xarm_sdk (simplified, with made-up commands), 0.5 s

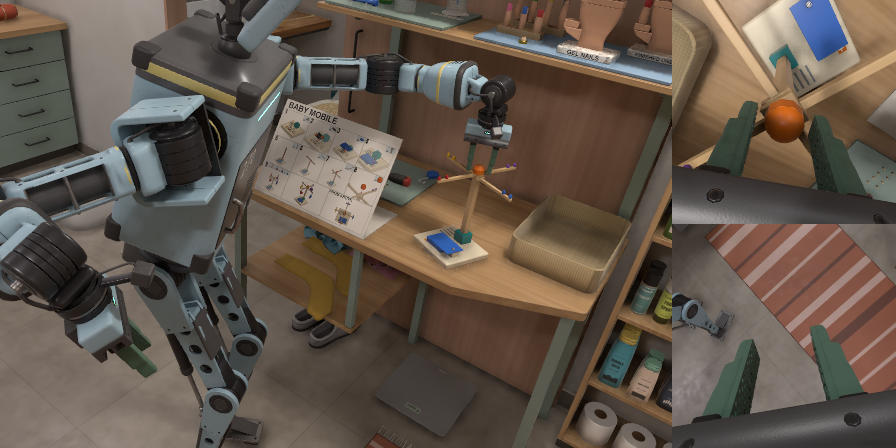R 116 -609 286, 39 25 -89, 55 -83 1, 42. L 633 266 252, 0 0 -100, -99 13 0, 42. Base. Camera 436 -1163 900, -10 84 -53, 98 17 8
right.set_servo_cartesian([116.1, -608.7, 285.6, 179.7, -27.7, 33.6])
right.set_gripper_position(326)
left.set_servo_cartesian([632.9, 266.4, 252.1, 179.8, 0.0, -97.7])
left.set_gripper_position(324)
base.move(0.0, 0.0, 0.0)

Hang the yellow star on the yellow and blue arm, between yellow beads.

right.set_servo_cartesian([116.2, -608.7, 285.5, 179.7, -27.7, 33.6])
left.set_servo_cartesian([632.7, 274.5, 275.2, 179.0, 2.6, -99.2])
base.move(0.1, 0.2, 0.0)
